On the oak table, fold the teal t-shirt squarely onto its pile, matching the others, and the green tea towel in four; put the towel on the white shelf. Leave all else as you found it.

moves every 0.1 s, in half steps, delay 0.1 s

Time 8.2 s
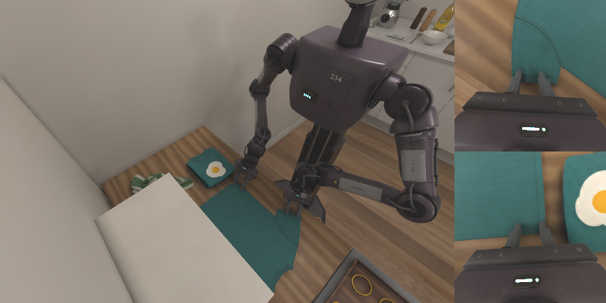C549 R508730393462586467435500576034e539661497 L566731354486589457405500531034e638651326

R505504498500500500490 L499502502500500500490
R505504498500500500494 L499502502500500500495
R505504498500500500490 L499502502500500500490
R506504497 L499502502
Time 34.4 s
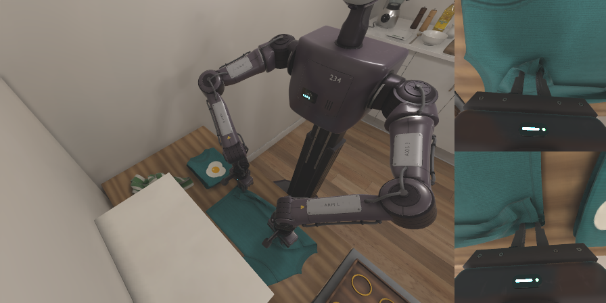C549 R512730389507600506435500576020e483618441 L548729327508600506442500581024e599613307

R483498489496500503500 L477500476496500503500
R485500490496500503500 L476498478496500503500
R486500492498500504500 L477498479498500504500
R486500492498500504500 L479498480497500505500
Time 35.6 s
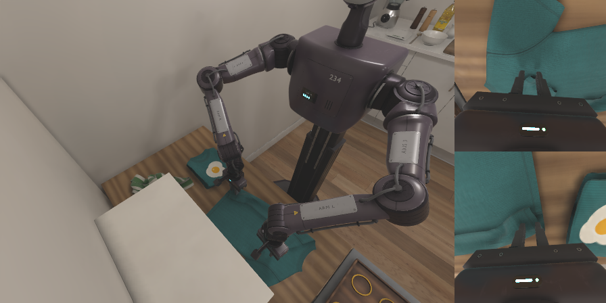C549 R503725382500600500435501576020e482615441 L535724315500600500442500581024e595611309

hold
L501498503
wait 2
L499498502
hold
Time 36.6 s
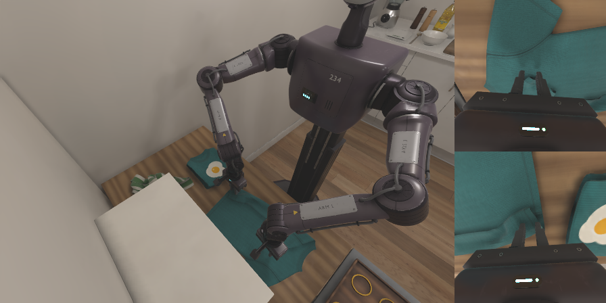C549 R503725382500600500435500576020e482614441 L534724315500600500442500581024e595611309

R515498515500512500500
R527500526500522500500e498506512
R528502529500522500500e499506511 Le489496503
R523504524500520500500
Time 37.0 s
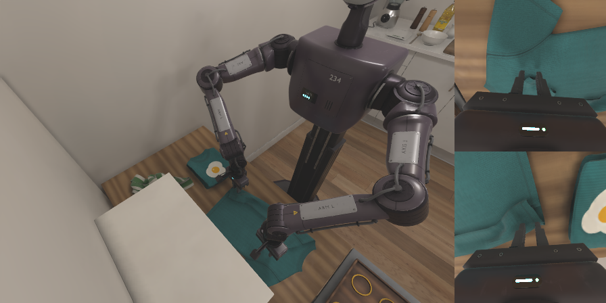C549 R507725386500600500443500582020e482615443 L534724315500600500442500581024e595611309

R519504519500516500500
R514506512500510500500
R508510507
R503512504e504514500
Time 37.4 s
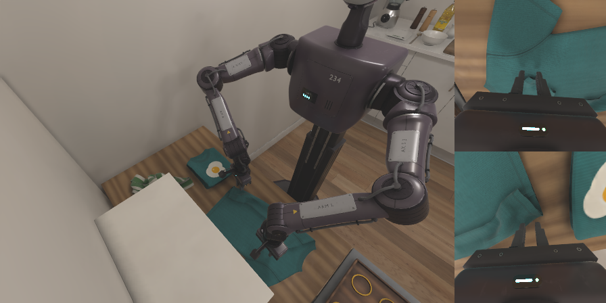C549 R510727389501600500452500588020e482617445 L534724315500600500442500581024e594610309

R501516503e507522504
R503518504e507524504
R502514501
R502510501
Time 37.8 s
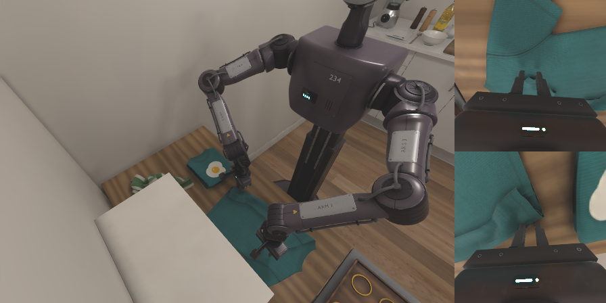C549 R511730389501600500452500588020e483621446 L534724315500600500442500581024e594610309

hold
R501502503
hold
R503502504
R504500505
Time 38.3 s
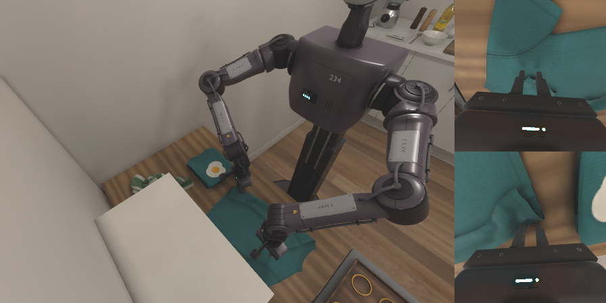C549 R511731389501600500452501588020e483622446 L534724315500600500442500581024e594610309

R508500507500498500500
R510502507500496500500
R511502508502494501500
R515500510502494501500
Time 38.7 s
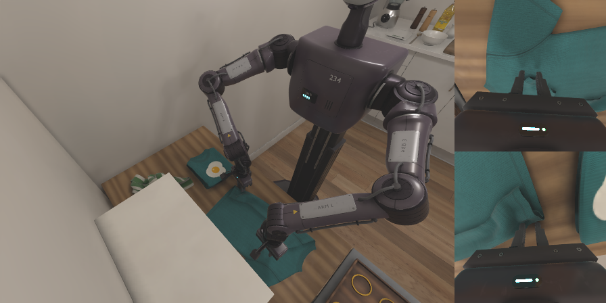C549 R512731390500600499450501587020e483622447 L534724315500600500442500581024e594611309

R516500513500494500500
R516502513500494500500
R517502514500492500500
R520500513500490500500
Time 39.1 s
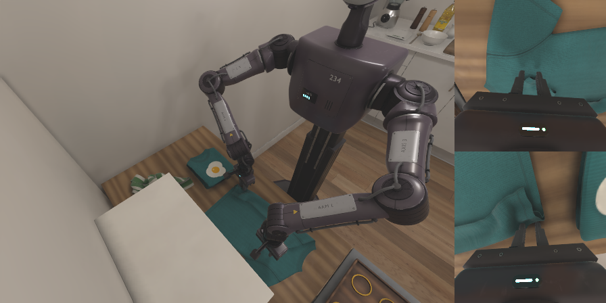C549 R515731392500600500446500584020e483622447 L534724315500600500442500581024e594611309

R522500514500490500500
R524502515500490500500
R524500518500490500500
R526500519501490498500
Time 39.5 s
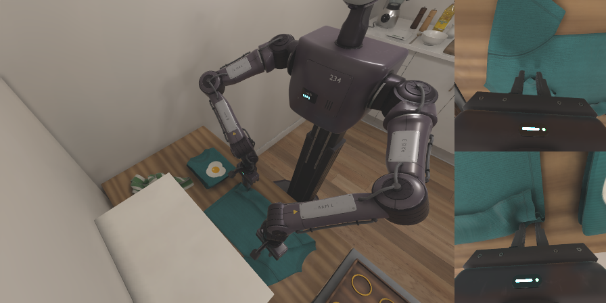C549 R519731395500600499440501580020e483623448 L534724315500600500442500581024e594611309

R524502518502488501500e501498489
R517500511
R507500504500498500500
hold
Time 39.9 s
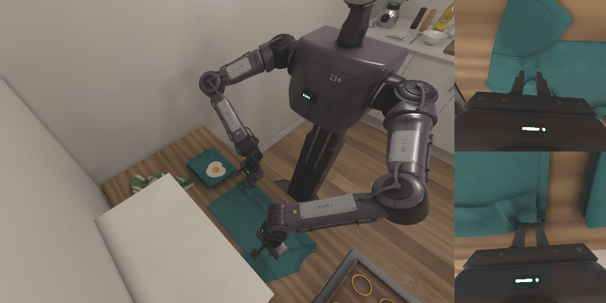C549 R523731397499600500435500576020e483622447 L534724315500600500442500581024e594610309

hold
hold
hold
R500488500
R500476500500500500503
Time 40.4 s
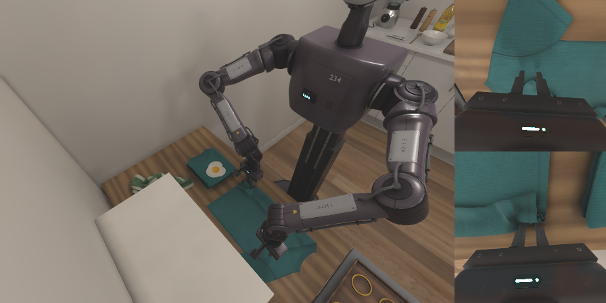C549 R523731397500600499435500576020e483623447 L534724315500600500442500581024e594610309

R496472498
R495472497
R492476493
R491482495
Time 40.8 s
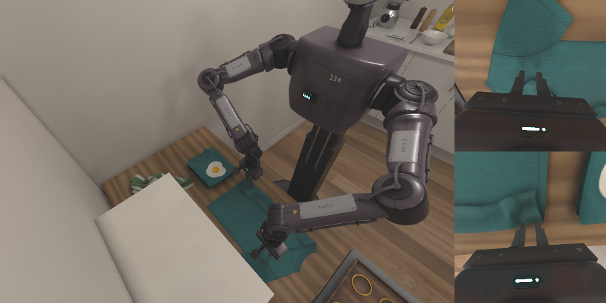C549 R522726397500600499435501576020e482620448 L534724315500600500442500581024e594610309

R489486494
R489488492
R483490489
R479492489
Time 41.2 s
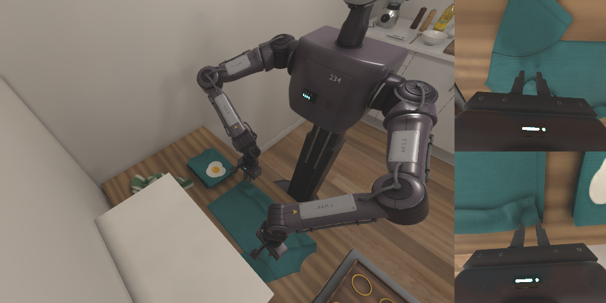C549 R520723395500600499435500576023e481618449 L534724315500600500442500581024e594610309

R475492487500502500500
R473492483
R468492480500502500500e499488488
R466494479e499486486
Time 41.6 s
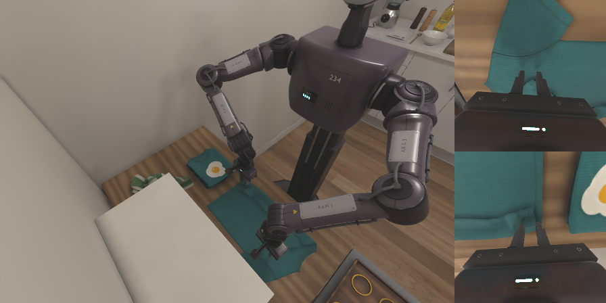C549 R514721392500600500436500576023e481617449 L534724315500600500442500581024e594610309

R462494477500502500500
R458494477
R457496474500502500500
R460498476
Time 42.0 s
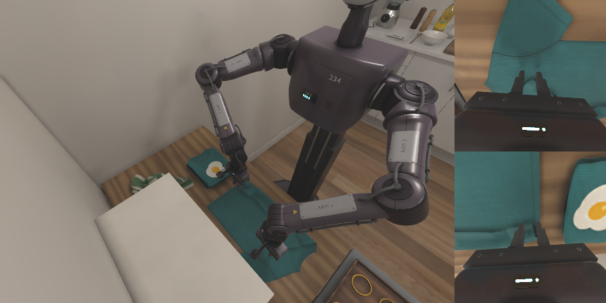C549 R505720387500600500437500577023e481614447 L534724315500600500442500581024e594611309

R475498487
R493498496
hold
hold
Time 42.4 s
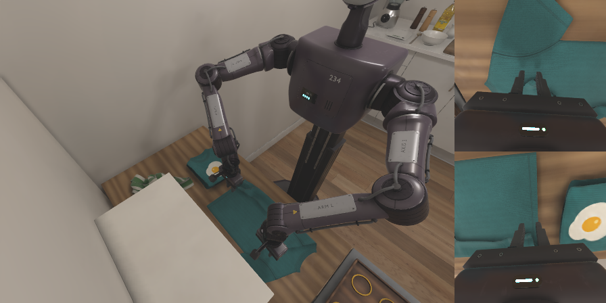C549 R499720383500600500437500578023e481614445 L534724315500600500442500581024e594611309

B501500500
B507500500
B517500500
B526500500
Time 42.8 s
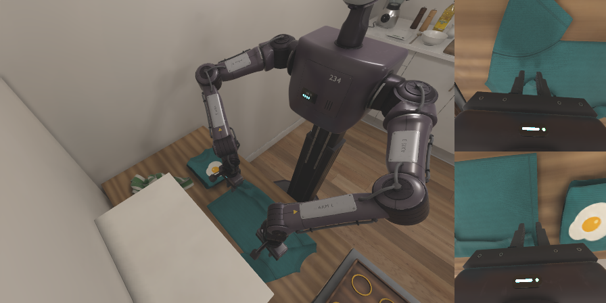C549 R499719383500600500437500578023e480614444 L534724314500600500442500581024e593611308

B531500500
B531500500
B525500500
B515500500
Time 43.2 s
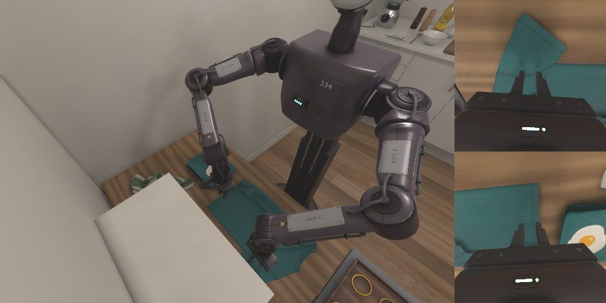C549 R488720373501600500437500578023e471614436 L523725305500600500442500581024e584611300

hold
hold
hold
hold
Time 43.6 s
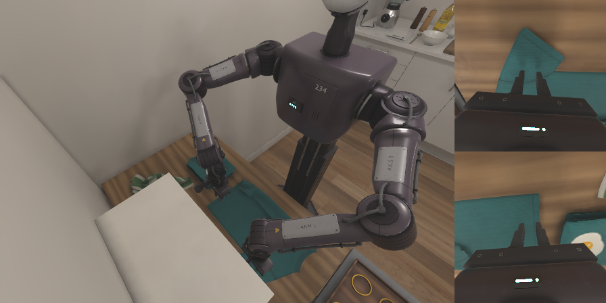C549 R486720372500600500437500578023e467614434 L521724303500600500442500581024e582610297

hold
hold
hold
hold
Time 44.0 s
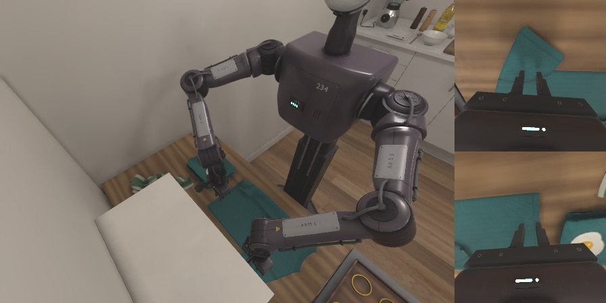C549 R486720371500600500437500578023e468614434 L521725303500600500442500581024e581611297

hold
hold
R489506492 L487500486500488500500
R477512483499500502500 L473504474499476502500
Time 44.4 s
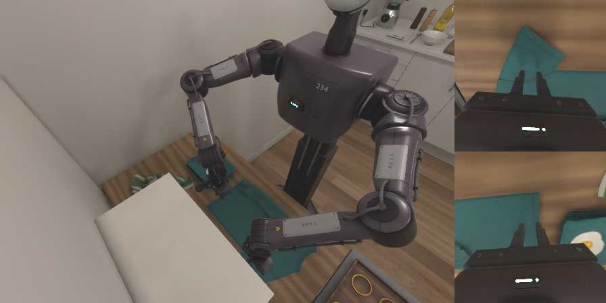C549 R486720372500600500437500578023e468614434 L521724303500600500442500581024e581610297

R474514481 L470506472499474502500
R476514485 L471504473499476502500
R480512487499500502500 L475502475497478501500
R504496502500500500500 L502498501500500500500
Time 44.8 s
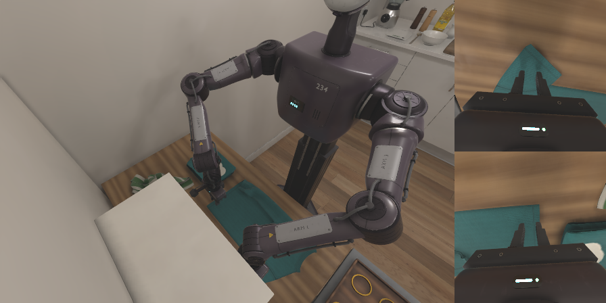C549 R481723368500600500437500578023e469615431 L515725298499600500429499570024e577613300

hold
hold
R499500502
hold
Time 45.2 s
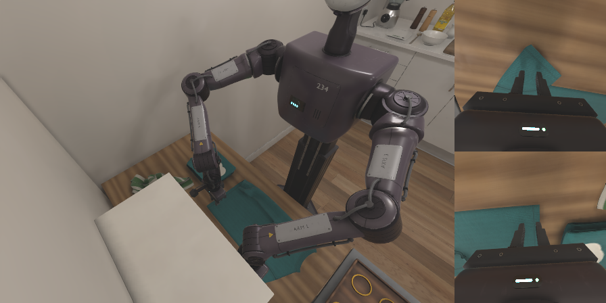C549 R481723368500600500437500578023e469615431 L515725298499600500428499570024e577613300

hold
L508498507
L514498512
L516498516
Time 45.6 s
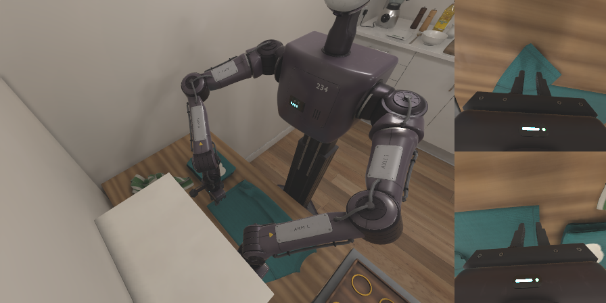C549 R481723368500600500437500578023e469615431 L516725298499600500429500570024e578613300

L518498517
L521498516
L518498517
L510498510
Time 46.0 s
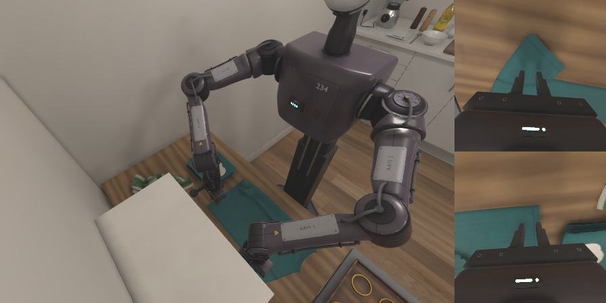C549 R481723368500600500437500578023e469615431 L519725302499600500429499570024e581613298

L504498505
hold
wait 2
Le497514505
Le508532507
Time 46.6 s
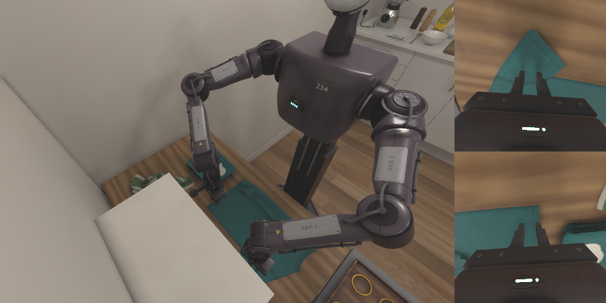C549 R481723368500600500437500578023e469615431 L520725302499600500429499570024e582613297

Le516548509
Le524564511
Le534582514
Le541600520
Le545610522
Le545610522
Le545612522
Le548612521
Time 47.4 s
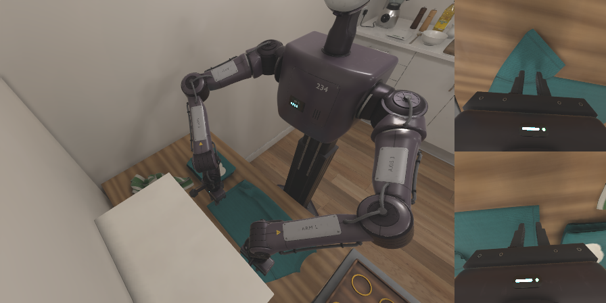C549 R481723368500600500437500578023e469615431 L520725302499600500429500570024e582614297

Le571688559
Le558666565
L513502493499500497500e533620561
L500498500e524626577
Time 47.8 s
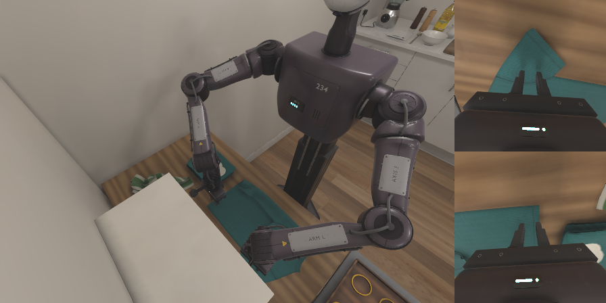C549 R481723368500600500437500578023e469615431 L520725302499600500429499570024e589628300

Le520608572
Le510574558
Le497540539
R502498501
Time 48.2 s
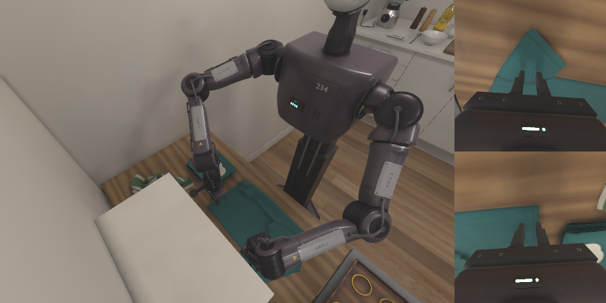C549 R481723368500600500437500578023e469615431 L520725302500600500429500570024e594647312

Le494508511
hold
hold
hold
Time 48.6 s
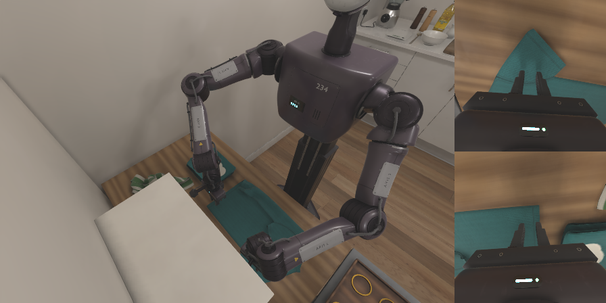C549 R481723368500600500437500578023e469615431 L520725302500600500429500570024e593650315

R496500498499500502500 L498498499494498506500
R491504495 L496496495490496510500
R492504493499500502500 L494496494487494511500
R492504493498500504500 L492498493486494513500
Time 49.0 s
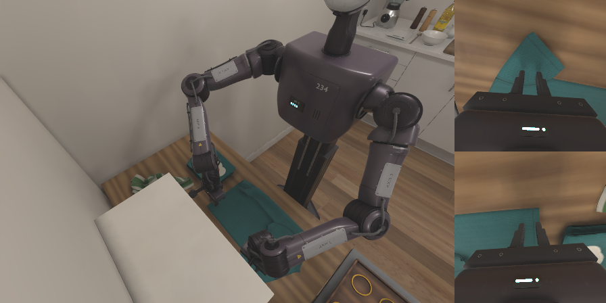C549 R480723367499600499437500578023e469616430 L519725302495600495427500569024e596651315

R492506493 L489498492485494515500
R491506495497500501500 L488498489483492514500
R493506496497500501500 L486500488483492514500
R494506499499502502500 L484500487483492514500
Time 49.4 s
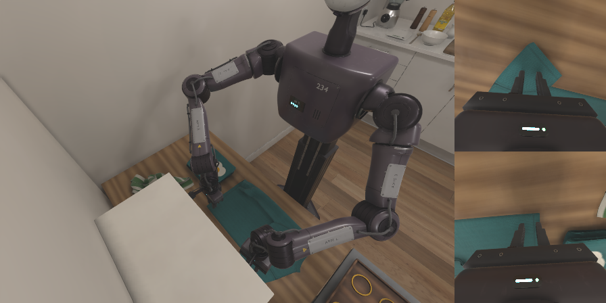C549 R478725365498600498437500578023e469616430 L516725299486597482424500565024e603653315

R495506497 L484500484487492511500
R495506497499500502500 L484502483491494509500
R497508496 L484504484494494506500
R496508498499500502500 L484504487496494503500
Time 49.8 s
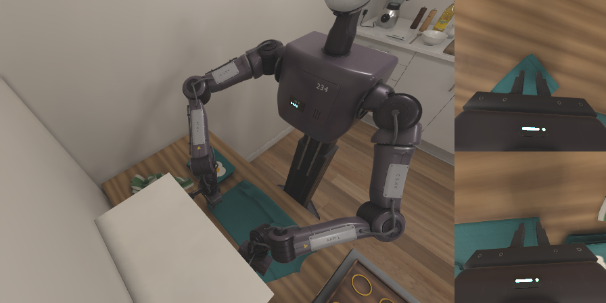C549 R476727364496600497438500578023e470617429 L513726295480594473420500560024e606652314

R496506498 L484504484496494503500
R498506499 L484504484
R500508500 L488506489500496500500
R499508502 L491506491
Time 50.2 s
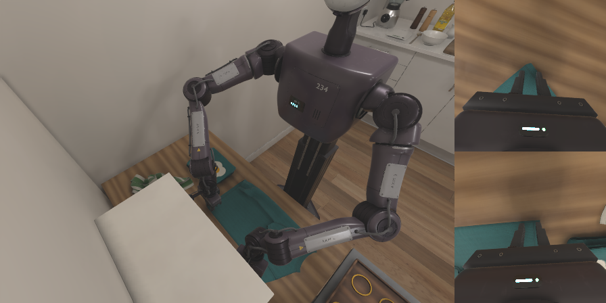C549 R475729364496600497438500578023e470618428 L509727292480593471418500557024e603652314

R499508502 L496506495
R502510501 L499508497499500502500
R502510501 L500510500
R500508500 L503512499
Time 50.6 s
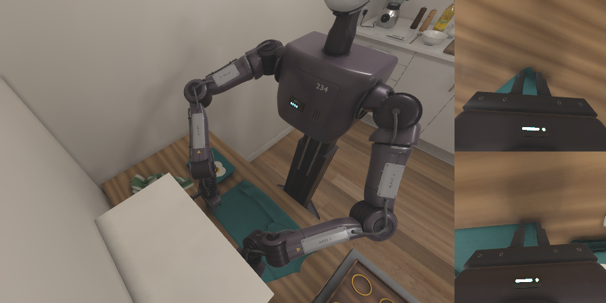C549 R475731364496600497438500578023e471620427 L507730290480593470417500556024e601652314

R500504500500500500497
R501502503500500500509 L501500503500500500497
L502502501500500500496
L502500501500500500509
L502500501
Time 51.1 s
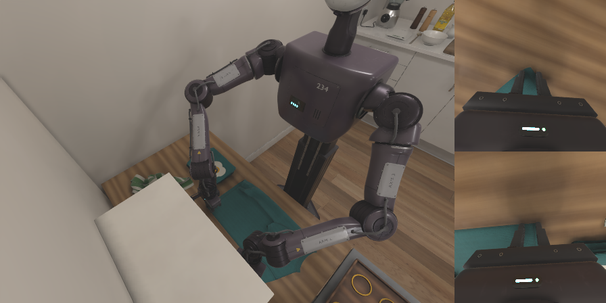C549 R475732363496600497438500578023e471620427 L508731290479593470417500556024e601652314

R502502501
hold
hold
hold
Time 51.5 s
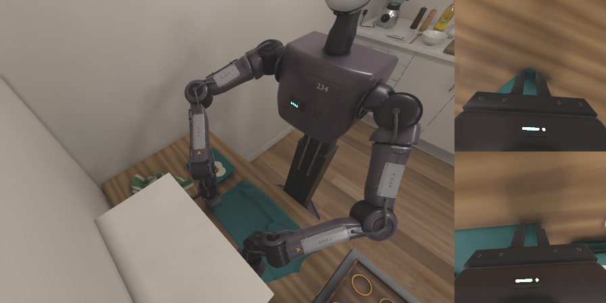C549 R475732363496600497438500578022e471620427 L508731290479593470417500556023e601652314

hold
R502502501497500501495 L501500503500500500494
R503502499497500501490 L501500503500500500490
R505502498500500500500
R505502498500500500490 L502500501500500500490
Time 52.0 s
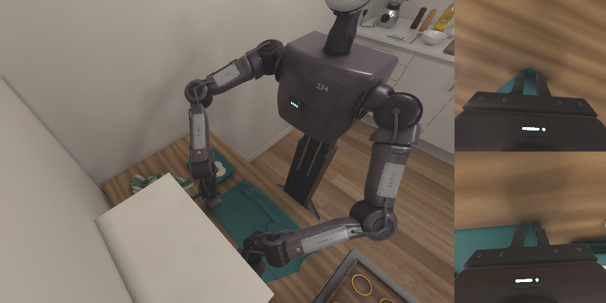C549 R475732363495600497438500578022e471620427 L507731290479593470417500556023e601652314

R505502498
R505502498500500500493 L502500501500500500494
R505504498
R504504500 L502500501498500499494
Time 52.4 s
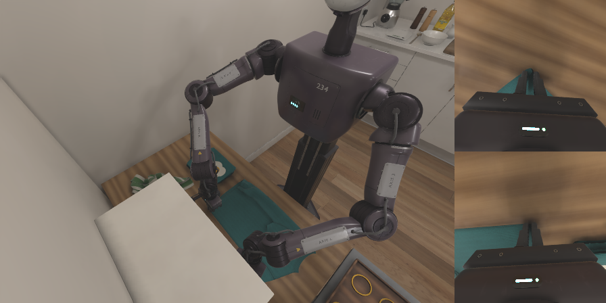C549 R476732362495600497438499578006e472620426 L507731290479593470417499556013e601652314

R505504498
R505504498
L502500501500500500495
hold
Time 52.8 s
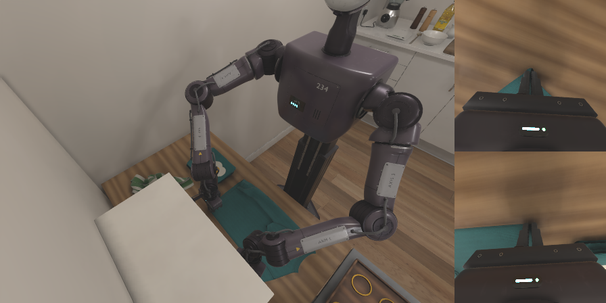C549 R476732362495600497438499578006e472621426 L507731290480593470417500556002e601652314

hold
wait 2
R505500503497500501500e499496497 L505494503
R505496503496500503500 L508488507499502502500
R505494503495500504500 L511482508496502503500
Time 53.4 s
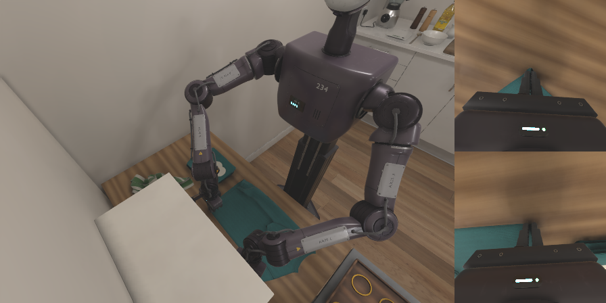C549 R476731362495600496438500578006e472620426 L508730291479593470417500556002e601652314

R506492506494500506500 L514478512495502504500
R508488507494500506500 L518476517495504504500
R507488508493500508500 L523474517495504502500
R509488509493500510500 L524472518495506502500
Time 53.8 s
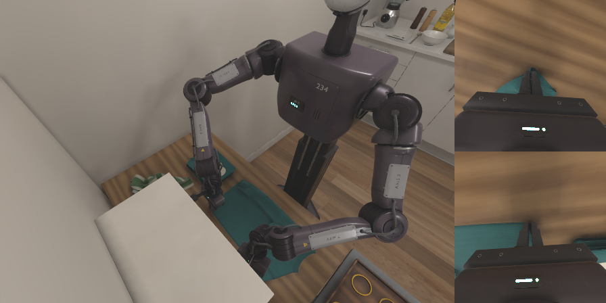C549 R477730363490599492438500578006e470619428 L511726293476591467419500558002e607652313

R512488511493500510500 L527470521495506504500e532490488
R514486512493500508500 L530466525495506504500
R514486512493500508500 L533466527496508503500
R514488512493500510500 L534468525496508503500
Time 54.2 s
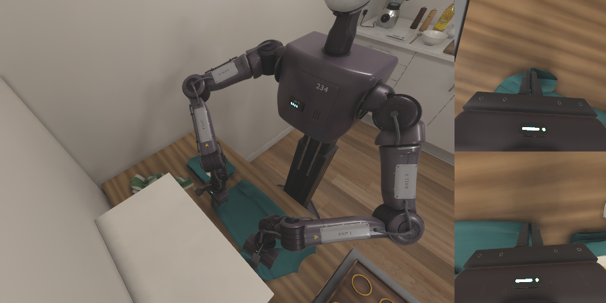C549 R480727365483598487438500578006e469618433 L517719298472590465422500562002e615650311

R514488512493500510500 L532470524496508503500
R514488512493500510500 L530472525496508503500
R514488512493500510500 L528472524495508504500
R514490512493500510500 L527472521495508504500
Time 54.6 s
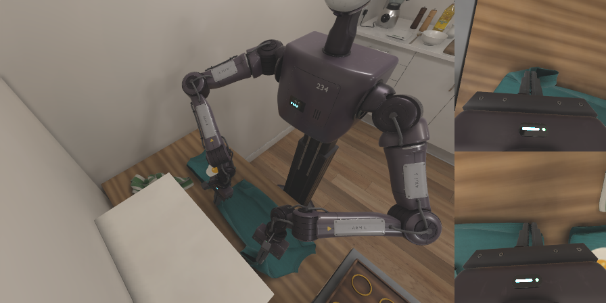C549 R483724367476595481438500578006e468618436 L524712304468588464426500567002e624648310

R514490512493500508500 L531474523496510503500
R516490513493500508500 L530474525496510503500
R516490513493500510500 L530476525498510504500
R516490513493500510500e501512519 L528476524498510504500
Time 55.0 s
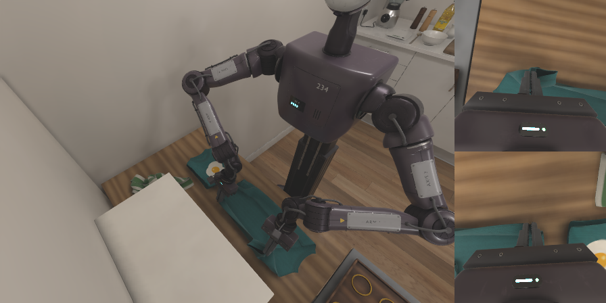C549 R486722370470592476438500578006e468618439 L531706309463586464431500572002e632643308

R514490512493500508500e502514522 L527478521496508503500
R509494509495500504500 L517488514497506501500
L506496506
hold
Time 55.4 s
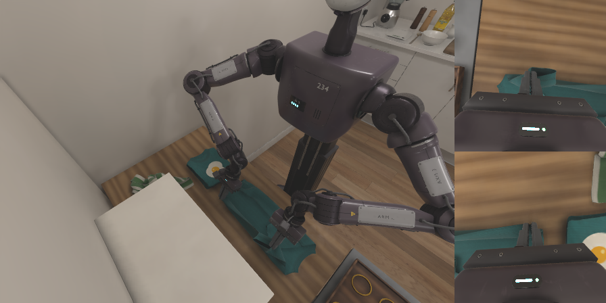C549 R488721372466590473438500578006e468620443 L535703312460585465435500576002e638638307

hold
L499498502
hold
hold
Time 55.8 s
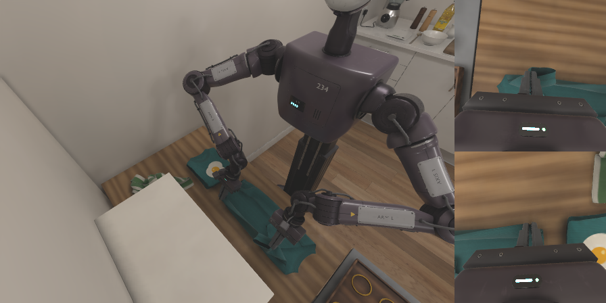C549 R488721372466590473438500578006e468620443 L535703312460585465435500576002e638638307

hold
hold
R504498505495500504500 L512504511498502504500
R510498507493500508500 L524506520497504505500
R510500510493500510500 L529506522494506506500
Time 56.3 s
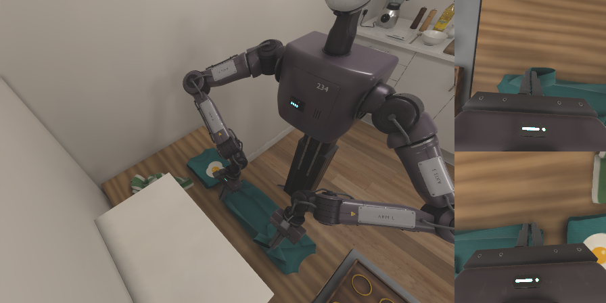C549 R488721372465589472438500578006e468620444 L536703313459584465435500576002e640637307

R510500510493498510500e502506508 L529510522494506506500
R509500509493500510500e501508510 L525512520497504505500
R507502508493500510500e502506505 L522512519497504505500
R507502508493500508500e500500496 L523512517494504506500
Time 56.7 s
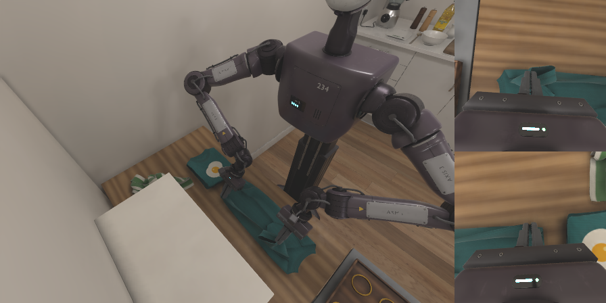C549 R490721373458585467438500578006e468621445 L542706317454582464438500578002e645630305

R507502508493500508500 L524512520494504506500
R510502507493500508500 L524514520494504506500
R508502507493500508500 L522516519496504507500
R508502507493500508500 L521518516496504507500
